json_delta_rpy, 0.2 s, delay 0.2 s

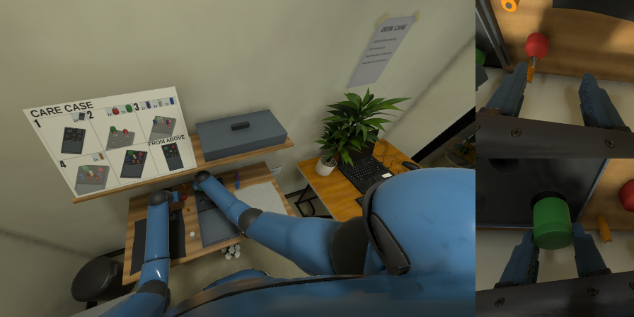R 657 27 70, 47 15 -87, -31 95 0, 41. L 602 168 96, 49 -6 -87, 12 99 0, 62. Base. Camera 105 -23 905, 61 -20 -77, -32 -95 0

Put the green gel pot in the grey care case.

{"right": {"grip": 0.33}}
